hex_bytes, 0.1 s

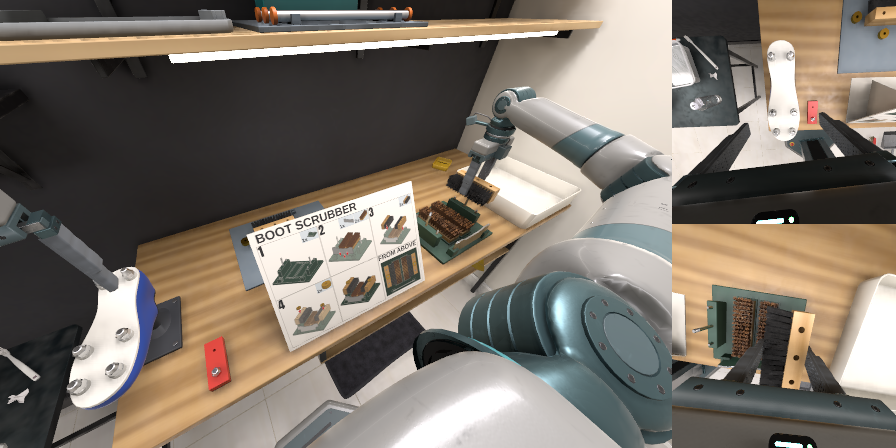R 457 434 633, 0 100 0, 86 0 52, 68. L -402 298 146, 0 100 0, 82 0 57, 128. Base. Camera 588, 0 69 72, 100 0 0

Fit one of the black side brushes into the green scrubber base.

7FA80182F8008008008B4800800800800800800000800800800
